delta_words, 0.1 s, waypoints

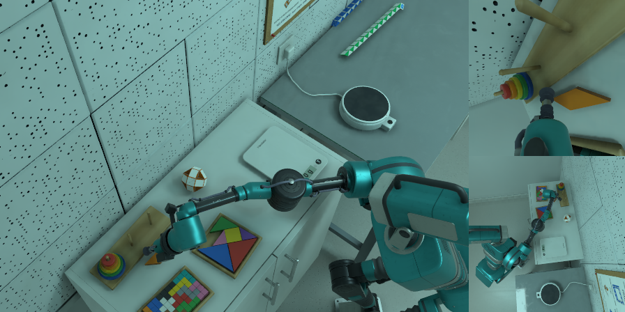R -218 1292 557, -70 72 7, 68 63 38, 40. Camera 1326, 1 83 56, 100 -1 0

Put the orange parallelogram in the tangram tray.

R left 2 down 18 tipaway 0
